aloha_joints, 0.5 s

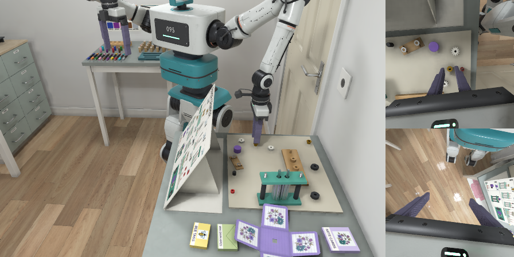R joints 128 34 -92 107 -54 99 -105, 354 -117 1167, 0 0 -100, 0 100 0, 128. L joints 4 129 -67 137 -99 22 -25, 153 462 849, 0 0 -100, -77 -64 0, 32. Torso joints 380. Base. Camera 1054 912 1539, -63 -56 -55, -65 76 -3
[0.078, 2.256, -1.164, 2.387, -1.736, 0.391, -0.430, 0.25, 2.229, 0.593, -1.606, 1.863, -0.949, 1.723, -1.832, 1.00, 0.380, 0.000, 0.000, 0.000]

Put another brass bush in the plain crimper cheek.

[0.078, 2.234, -1.169, 2.378, -1.766, 0.397, -0.408, 0.25, 2.228, 0.592, -1.606, 1.863, -0.949, 1.723, -1.831, 1.00, 0.380, 0.000, 0.000, 0.000]
